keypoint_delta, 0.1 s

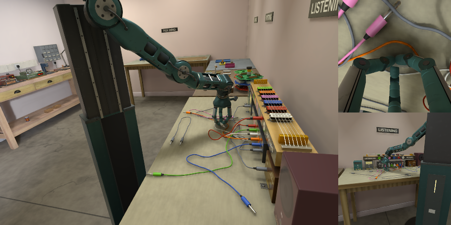R 241 486 976, -4 100 -6, -11 -7 -99, 6, tips 0 -7 149, 8 5 150, -15 8 153. Base. Camera 505, -4 38 92, 100 10 0

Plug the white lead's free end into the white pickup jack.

R497474499500501494502501507t500510494i482490487m526485483 B500500500
